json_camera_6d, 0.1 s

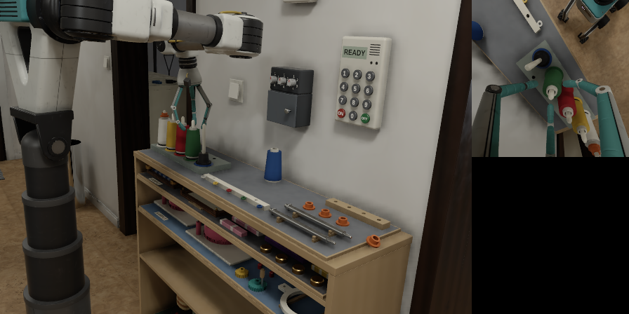R -147 -110 1515, 5 92 38, -88 -14 46, 61, tips 0 -37 199, 32 19 199, -32 19 199. Base. Camera 477, 3 -96 -28
{"arm": {"position": [-0.147, -0.110, 1.515], "rotation": [-0.480, 0.355, -0.802, -0.875, -0.140, 0.462], "gripper": 0.061, "thumb": [0.000, -0.037, 0.199], "index": [0.032, 0.019, 0.199], "middle": [-0.032, 0.019, 0.199]}, "base": [0.000, 0.000, 0.000]}

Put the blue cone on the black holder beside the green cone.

{"arm": {"position": [-0.130, -0.159, 1.492], "rotation": [-0.469, 0.381, -0.797, -0.879, -0.119, 0.461], "gripper": 0.065, "thumb": [0.000, -0.039, 0.199], "index": [0.034, 0.020, 0.199], "middle": [-0.034, 0.020, 0.199]}, "base": [0.000, 0.000, 0.000]}
